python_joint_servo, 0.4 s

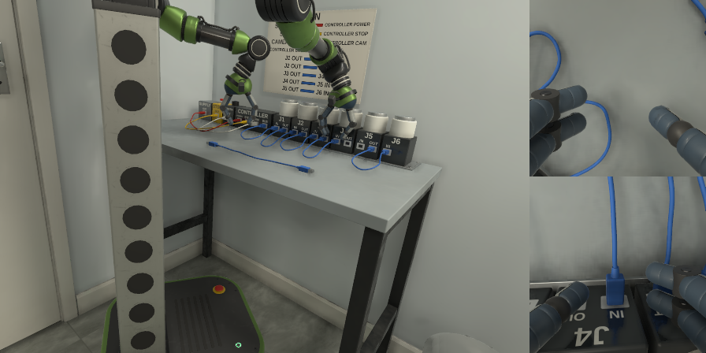R joints -38 17 62 -36 -79 -80, 497 40 892, -1 11 -99, -59 80 9, 43, tips 0 -31 146, 12 29 147, -12 29 147. L joints -16 -30 110 1 -114 3, 211 185 902, 12 -1 -99, -96 24 -12, 46, tips 0 32 145, 12 -31 146, -12 -31 146. Torso joints 828. Base. Camera -99 -835 1062, 36 88 -32, 93 -35 8
right.servo_j([-0.661, 0.301, 1.077, -0.620, -1.381, -1.404])
right.gripper.move(0.043)
right.move_thumb(0.000, -0.031, 0.146)
right.move_index(0.012, 0.029, 0.147)
right.move_middle(-0.012, 0.029, 0.147)
left.servo_j([-0.287, -0.516, 1.923, 0.013, -1.988, 0.052])
left.gripper.move(0.046)
left.move_thumb(0.000, 0.032, 0.145)
left.move_index(0.012, -0.031, 0.146)
left.move_middle(-0.012, -0.031, 0.146)
torso.move(0.828)
base.move(0.000, 0.000, 0.000)

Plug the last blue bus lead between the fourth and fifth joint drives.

right.servo_j([-0.667, 0.165, 1.277, -0.581, -1.702, -1.065])
right.gripper.move(0.047)
right.move_thumb(0.000, -0.033, 0.145)
right.move_index(0.012, 0.031, 0.146)
right.move_middle(-0.012, 0.031, 0.146)
left.servo_j([-0.322, -0.540, 1.922, 0.147, -1.976, 0.292])
left.gripper.move(0.047)
left.move_thumb(0.000, 0.033, 0.145)
left.move_middle(-0.012, -0.032, 0.146)
